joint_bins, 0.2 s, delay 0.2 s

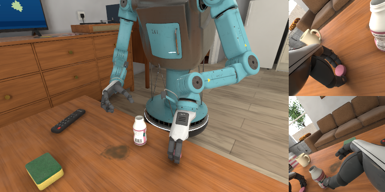R joints 36 13 -47 92 -7 -17 102, 586 71 549, 19 92 -34, 98 -21 0, 72, tips 15 3 124, 21 91 126, 4 90 125. L joints 31 32 -21 100 5 -66 49, 589 313 454, 0 0 -100, -94 -34 0, 36, tips 14 -21 124, 24 -71 125, 6 -72 125. Torso joints 30. Camera 941 481 837, -69 -58 -43, -63 78 -3

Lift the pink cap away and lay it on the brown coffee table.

128 128 128 128 128 128 128 192 128 128 128 128 128 128 128 128 128 129 133 132 142 135 114 126 188 128 131 128 127 124 128 128 124 128 128
